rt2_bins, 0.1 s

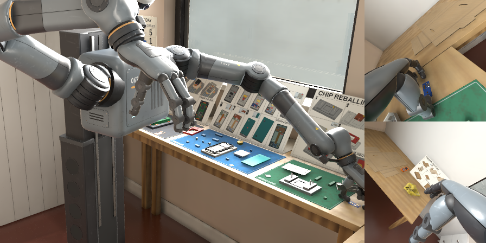R 466 -421 438, 1 0 -100, 100 0 1, 96, tips 17 -13 122, 29 106 123, 6 107 125, -18 107 121. L 744 305 -3, 0 0 -100, -98 22 -1, 26, tips 18 -17 107, 27 -75 108, 6 -43 75, -13 -40 67. Base. Camera 873 -1014 667, -49 81 -32, 85 53 3

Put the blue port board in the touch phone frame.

0 128 128 128 128 128 128 0 128 128 128 128 128 128 128 128 128 128 128 128 128 128 128 128 128 128 186 128 128 128 128 128 128 128 128 128 128 128 128 128 128 128
